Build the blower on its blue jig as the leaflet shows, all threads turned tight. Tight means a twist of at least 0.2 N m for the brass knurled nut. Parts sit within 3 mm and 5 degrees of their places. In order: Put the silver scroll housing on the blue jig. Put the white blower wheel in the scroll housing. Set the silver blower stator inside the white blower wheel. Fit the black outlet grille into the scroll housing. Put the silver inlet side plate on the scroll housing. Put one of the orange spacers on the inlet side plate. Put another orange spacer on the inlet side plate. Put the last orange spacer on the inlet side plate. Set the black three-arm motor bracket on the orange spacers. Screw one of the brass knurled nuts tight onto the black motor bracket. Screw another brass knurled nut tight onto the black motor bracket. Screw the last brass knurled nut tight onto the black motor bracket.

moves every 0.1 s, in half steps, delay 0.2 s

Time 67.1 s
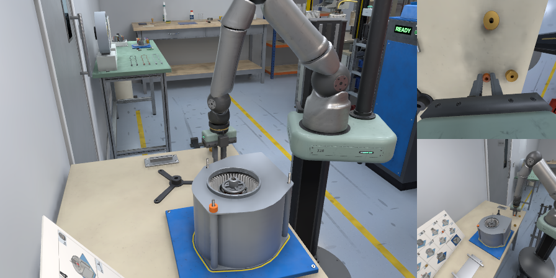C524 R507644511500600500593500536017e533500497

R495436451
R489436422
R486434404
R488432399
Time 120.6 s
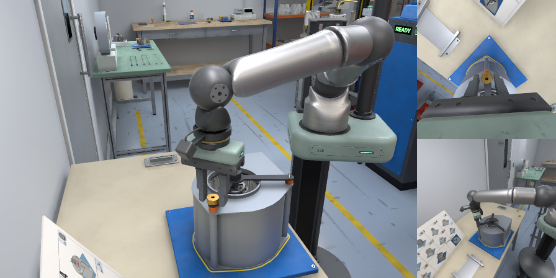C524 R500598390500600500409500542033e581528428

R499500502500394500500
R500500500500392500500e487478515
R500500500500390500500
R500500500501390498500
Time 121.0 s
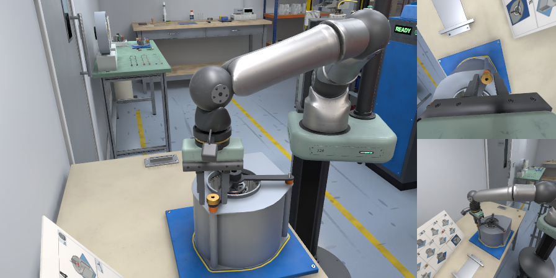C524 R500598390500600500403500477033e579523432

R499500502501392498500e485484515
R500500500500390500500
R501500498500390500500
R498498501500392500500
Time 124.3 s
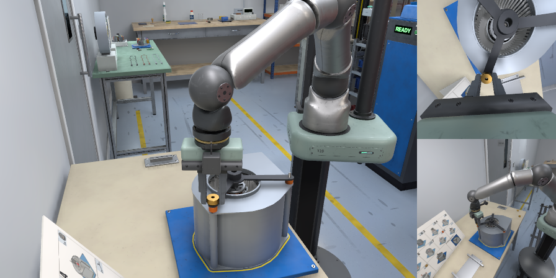C524 R500598390500600500598500478025e567511444

R500500500500578500500
R500500500500568500500
R500500500500566500500e515512484
R500500500500566500500
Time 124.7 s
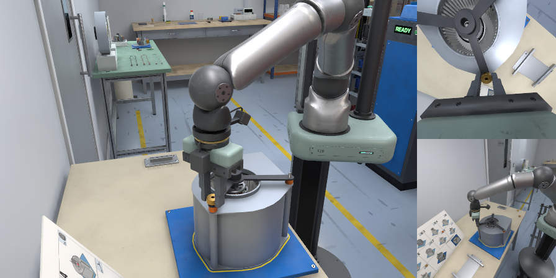C524 R500598390500600500568500426024e570513441

R500500500500566500500
R500500500500562500500
R500500500500548500500
R500500500500532500500
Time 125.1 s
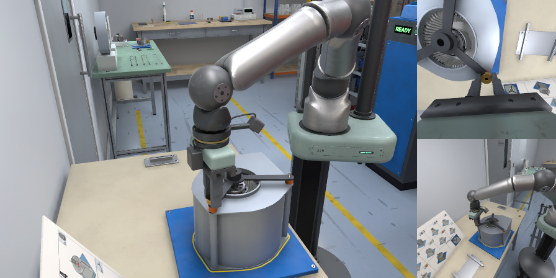C524 R500598390500600500525500403023e573515438

R500500500500498500500
hold
hold
hold
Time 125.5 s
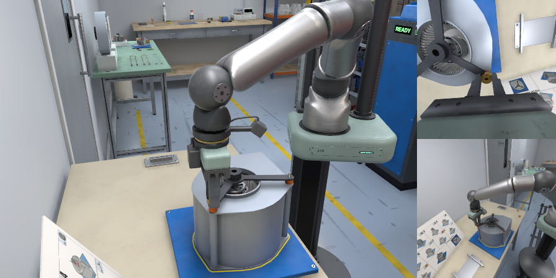C524 R500598390500600500517500402023e573515438

hold
R500500500500524500500
R500500500500546500500
R500500500500536500500
R500500500500516500500
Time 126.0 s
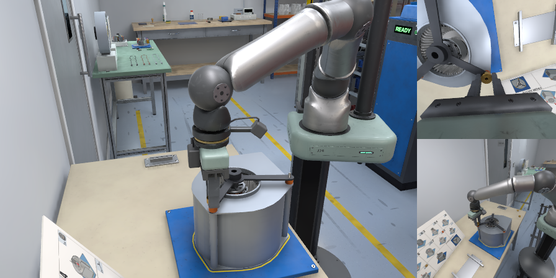C524 R500598390500600500502500400024e574516437

hold
hold
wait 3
R498500499
hold
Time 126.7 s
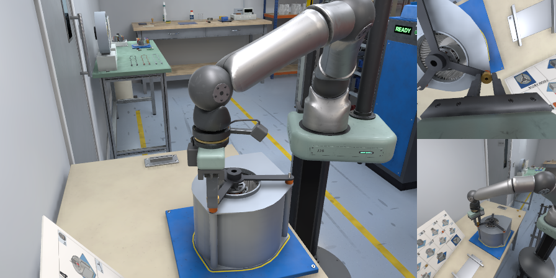C524 R500598390500600500495500400024e574516437

hold
R498500499500502500511
hold
hold
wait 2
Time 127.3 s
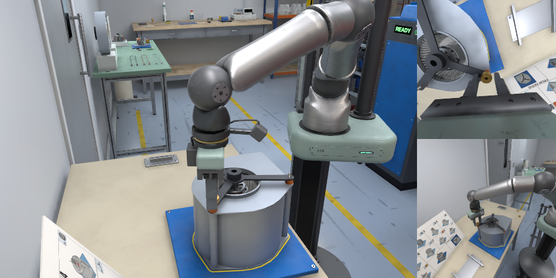C524 R500598390500600500495500400035e573516437

hold
R502500501500500500465
R502500501500502500500
R502500501500514500500
R500500500500528500500
R500500500500534500500
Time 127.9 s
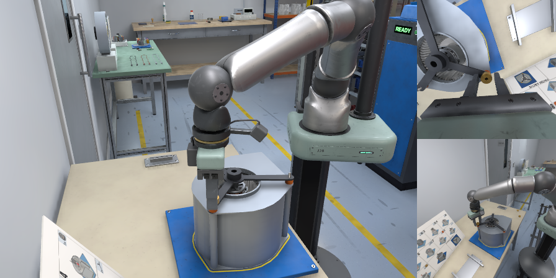C524 R500598390500600500490500401035e574516437

R500500500500532500500
R500500500500520500500
hold
hold
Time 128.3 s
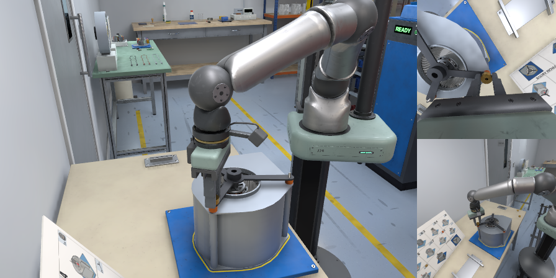C524 R500598390500600500469500405025e575517436

R500500500500524500500
R500500500500542500500e509512490
R500500500500530500500
hold
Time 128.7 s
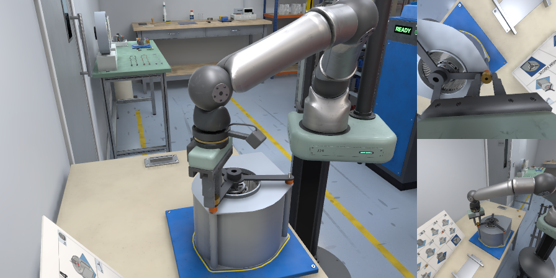C524 R500598390500600500454500411025e576519435

R500500500500502500500
hold
R500500500500504500500
R500500500500522500500
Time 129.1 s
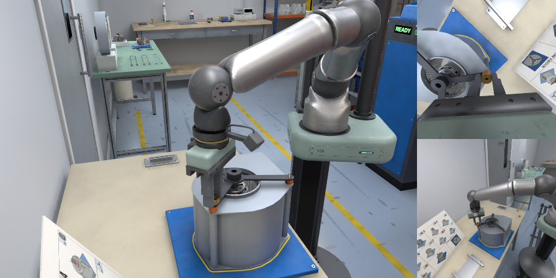C524 R500598390500600500450500413024e576519435

R500500500500540500500
R500500500500548500500
R500500500500546500500
R500500500500530500500
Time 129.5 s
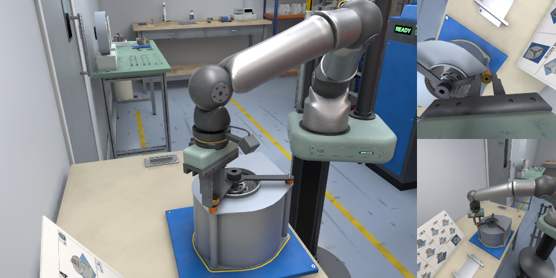C524 R500598390500600500430500429024e577520434

hold
hold
R500500500500502500511
hold
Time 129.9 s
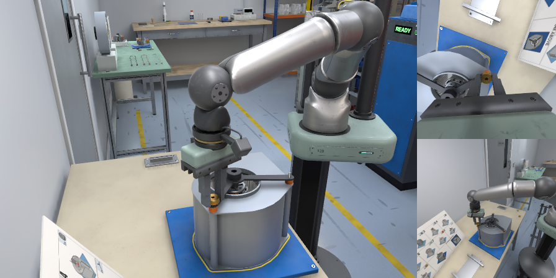C524 R500598390500600500422500438025e577521433

hold
hold
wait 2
R501478504500498500500
R503456511500494500507
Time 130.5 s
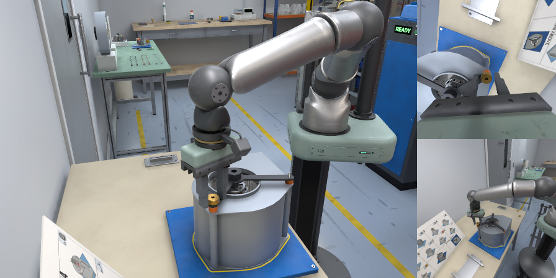C524 R500598390500600500421500439036e577521433

R505458535500482500500
R509474561500468500500e521454527
R514486589500456500500e528442539
R517494607500446500500e524432553
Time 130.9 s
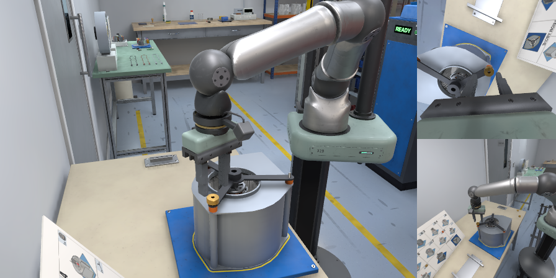C524 R501591395500600500428500431043e580513438

R517500607500446500500
R517500594502450501500
R513500577502460499500
R511502563501468498500
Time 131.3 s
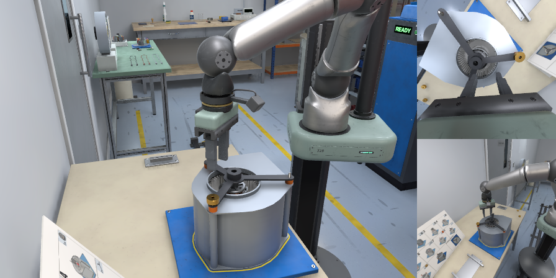C524 R505590418500600499460499408043e584498451

R511510572500464500500
R514518587502456501500
R516526603502448501500
R517532607500444500500e491468560
